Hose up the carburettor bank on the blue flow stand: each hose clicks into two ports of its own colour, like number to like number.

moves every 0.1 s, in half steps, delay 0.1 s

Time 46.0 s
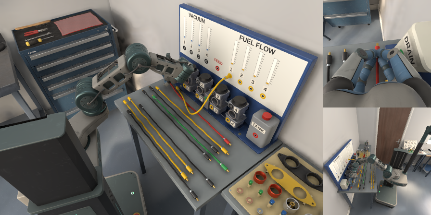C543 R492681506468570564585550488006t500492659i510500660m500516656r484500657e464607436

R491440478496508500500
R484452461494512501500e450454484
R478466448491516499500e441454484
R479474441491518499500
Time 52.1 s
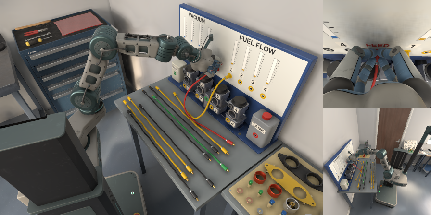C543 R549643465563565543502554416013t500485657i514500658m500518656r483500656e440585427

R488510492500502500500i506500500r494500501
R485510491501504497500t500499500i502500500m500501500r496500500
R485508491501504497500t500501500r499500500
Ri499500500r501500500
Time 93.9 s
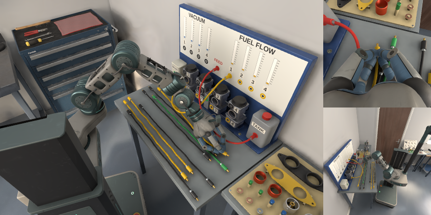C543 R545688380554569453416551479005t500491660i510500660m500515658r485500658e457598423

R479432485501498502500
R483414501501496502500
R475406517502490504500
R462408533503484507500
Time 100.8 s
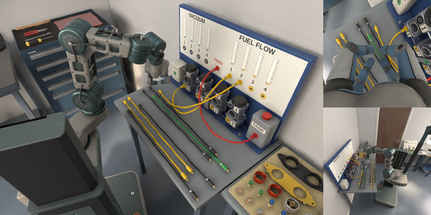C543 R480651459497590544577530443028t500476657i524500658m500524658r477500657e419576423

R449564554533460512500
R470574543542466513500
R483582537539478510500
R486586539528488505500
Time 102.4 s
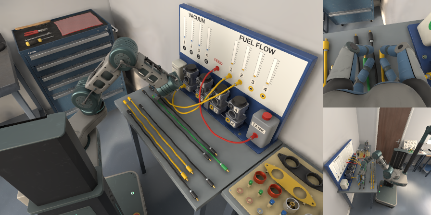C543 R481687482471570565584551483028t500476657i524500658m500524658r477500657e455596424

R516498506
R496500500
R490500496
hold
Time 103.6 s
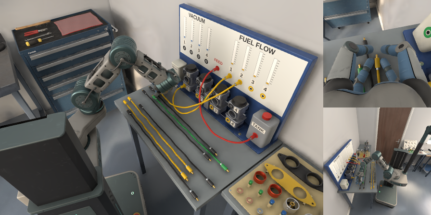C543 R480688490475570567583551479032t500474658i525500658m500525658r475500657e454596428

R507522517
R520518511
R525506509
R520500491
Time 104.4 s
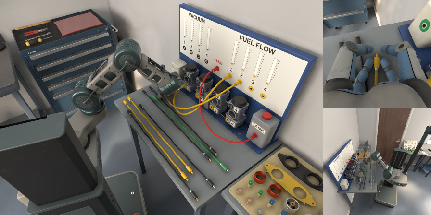C543 R485691488476569568583551478032t500474658i525500658m500525658r475500657e458599427

R506514473
R505512485
R501510493t500505500i495500500m500503501
hold
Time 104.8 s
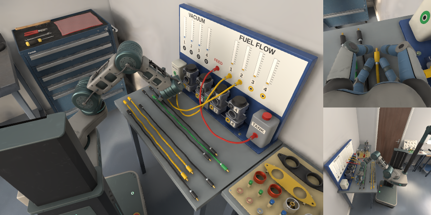C543 R486692485476569569583551478028t500475658i525500658m500521656r479500656e459600425

Rt500505500i495500500
Rt500505500i495500500
Rt500505500i495500500
Rt500505500i495500500
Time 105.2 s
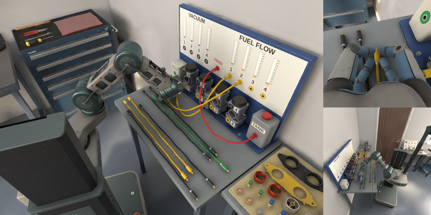C543 R486692485476569569583551478021t500481658i519500658m500521656r479500656e459600425

Rt500505500i495500500
Rt500505500i495500500
Rt500505500i494500500
Rt500505500i494500500
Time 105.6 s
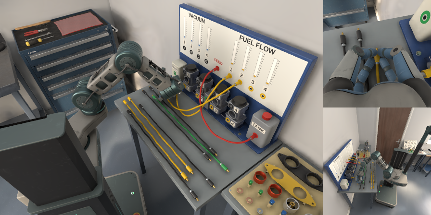C543 R486692485476569569583551478014t500488658i513500658m500521656r479500656e459600425

Rt500506500i494500500
Rt500507499i493500499
Rt500508499i492500499
Rt500508498i490500498
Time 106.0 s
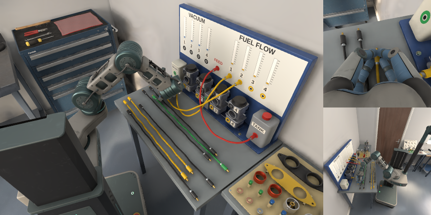C543 R486692485476569569583551478011t500491660i511500660m500521656r479500656e459600425

Rt500519489i473500483m500482491r518500492
Rt500533475i454500460m500462474r538500475
Rt500542463i444500438m500451457r549500457
Rr547500458
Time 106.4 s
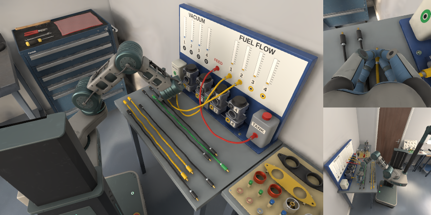C543 R486693485476569568583551478006t500493659i509500660m500519655r482500655e459600424

Rt500538467i447500443m500455461r544500462
hold
Rt500538467i446500441m500457461r543500461
Rt500539466i446500440m500456460r544500460
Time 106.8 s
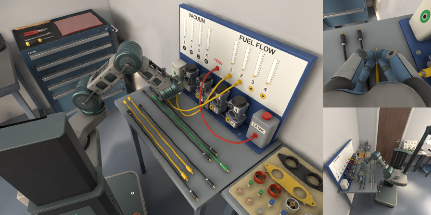C543 R486692484476569568583551478002t500494658i509500660m500516654r484500654e459600424

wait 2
Rt500535470i449500447m500459465r541500465
Rt500516486i470500474m500475484r525500484
Rt500491497i501500493m500498499r502500499
Rt500483500i514500498m500508503r492500503
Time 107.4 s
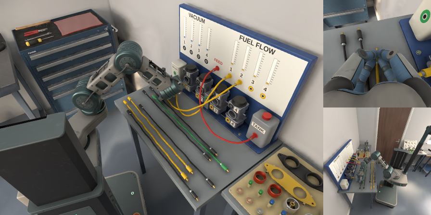C543 R486692484476569568583551478003t500494658i509500660m500516654r484500654e459600424

Rm500508504r492500504
Rm500508504r492500504
Rm500509504r491500504
Rt500499500m500508503
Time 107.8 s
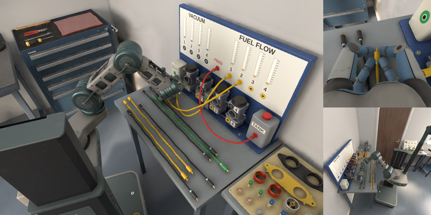C543 R486692484476569568583550478023t500478657i522500657m500520656r479500656e459600424

R501508497m500508503r492500503
R503508492r491500503
R505508487m500509503
R506508482r491500503
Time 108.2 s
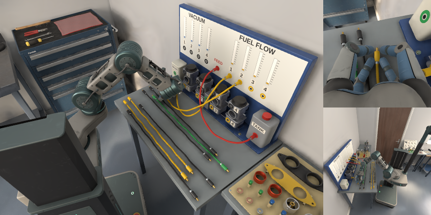C543 R486692484476569568583551478026t500477657i523500658m500521657r479500657e459600424

R506508484t500505500i495500500m500503502r496500502
R504510490m500502501r498500501
Rt500505500i495500500
Rt500505500i495500500m500502501
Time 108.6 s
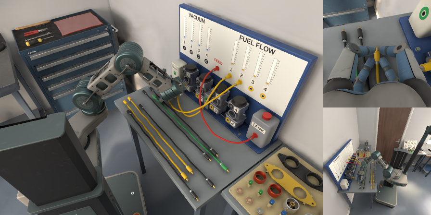C543 R487692482476569568583551478022t500480658i520500658m500521657r479500657e460600423

Rt500505500i495500500
Rt500505500i495500500
Rt500505500i494500500
Rt500505500i494500500
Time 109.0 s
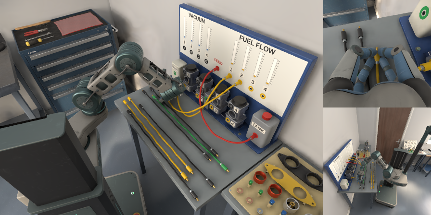C543 R487692482476569568583551478016t500486658i515500658m500521657r479500656e460600423

Rt500505500i494500500
Rt500506499i493500499
Rt500507499i492500499
Rt500508499i491500498
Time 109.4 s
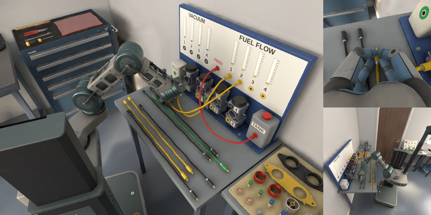C543 R487692482476569568583551478012t500490659i511500659m500521657r479500656e460600423

Rt500506498i494500497m500501501r499500501
R503508503t500521487i470500480m500476488r523500488
R503508512t500534474i452500458m500458470r541500471
R504506520t500541464i444500440m500450454r550500455
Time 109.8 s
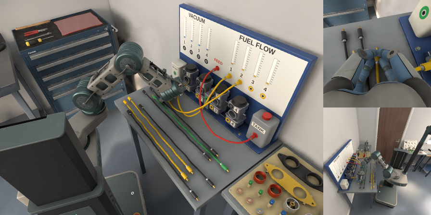C543 R487692482476569568583551478009t500492660i510500660m500520656r480500656e460600423

R503504527m500451455
R502504525t500534470i449500448m500456461r544500461
R500506515t500513487i472500475m500476483r525500483
Rt500486499i506500494m500502499r498500499
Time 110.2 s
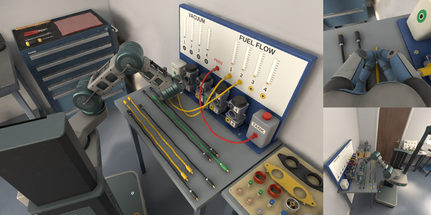C543 R488692485476569568583551477002t500495657i509500660m500515655r484500655e460600425

Rt500478501i519500499m500513503r487500503
Rt500480502m500515503r486500503
Ri514500502m500515504r485500504
Rm500513503r488500503
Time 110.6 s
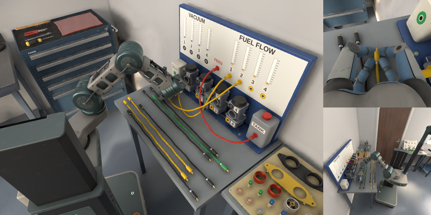C543 R488692486476569568583551477028t500475657i522500657m500522656r478500655e460600425

Rm500513504r487500504
R501500502498500501500m500513504r487500504
R502486499m500514504r486500504
R504478494t500505500i495500500m500501502r499500502
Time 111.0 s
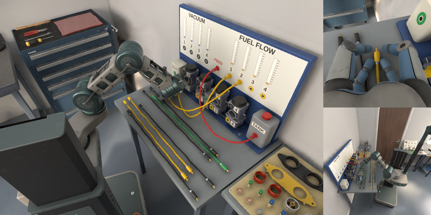C543 R488691486477569568583551477036t500471657i528500657m500526656r474500656e460600425

R506480484m500495500r505500500
R507486482m500492499
R503494488t500501500m500497499r503500499
Rt500505498i492500497m500492497r508500497
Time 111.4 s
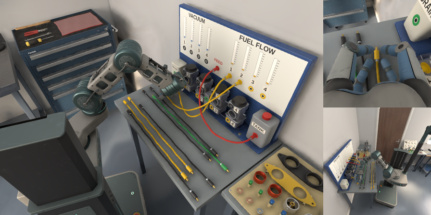C543 R489688484476569568583551477031t500476657i524500658m500526658r473500658e459598424

Rt500500501i499500500m500499500r501500500
Rt500503499i494500498m500494498r506500498
Rt500498501i504500501m500502501r500500501
R500504500500496500500m500503501r500500501
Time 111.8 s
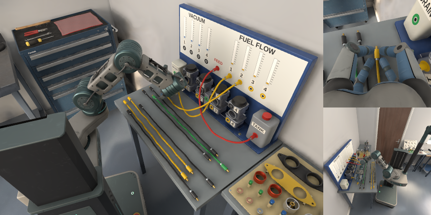C543 R489688483476569568583551477023t500478657i519500656m500520656r478500656e459598423

R500514500500492500500m500504502
R501524502500492500500m500503502
R501528502m500502501
R498522501499498498500
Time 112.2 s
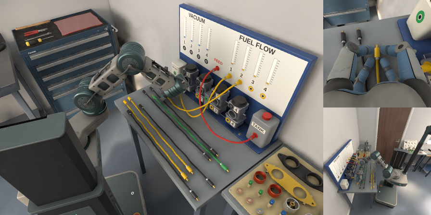C543 R489691483473569567584551480029t500477657i524500657m500524658r477500658e462600423

hold
Rt500505500i496500500m500498501r503500501
Rm500498501
Rt500505500i496500500m500498501r502500501
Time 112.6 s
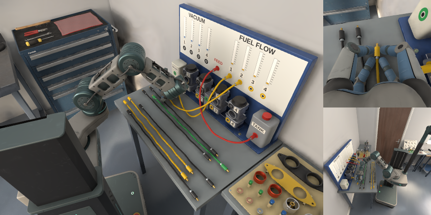C543 R489692483474570567584550481021t500479658i522500657m500519656r482500656e462601424

Rt500505500i496500500m500498501r503500501
R499504503t500505500i496500500m500497501r503500501
Rt500505500i496500500m500497501r504500501
Rt500505500i495500500m500496500r499500500
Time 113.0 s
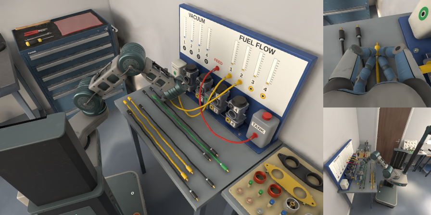C543 R489692483474570567584550481012t500485658i517500657m500516657r484500658e462601424

Rt500505500m500501500
Rt500505499i495500500
Rt500506500i495500500m500501500
Rt500506500i495500500
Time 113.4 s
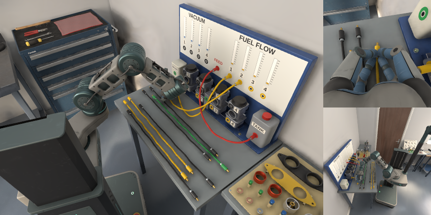C543 R489693483474570567584550481007t500491658i513500658m500516657r484500657e462601424

Rt500506499i494500499
Rt500501498i492500498
Rt500501498i491500498
Ri491500498
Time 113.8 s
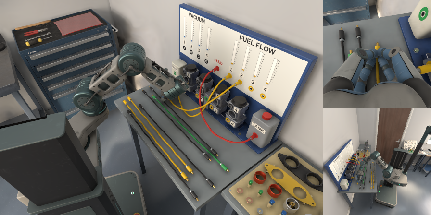C543 R489693483474570567584550481007t500491659i512500660m500516657r484500657e462601424

Ri491500498
Rt500507497i489500494m500494498r506500498
Rt500510495i484500491m500490495r510500495
Rt500508496i487500493m500492497r508500497
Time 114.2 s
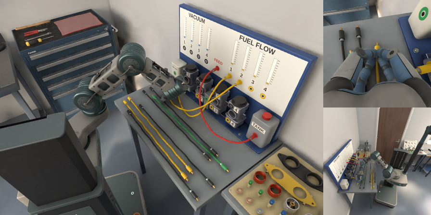C543 R489693483474570567584550480005t500491658i510500660m500516657r485500657e462601424

Ri487500493
Rr507500497
R488498498
R470486491
R457472486
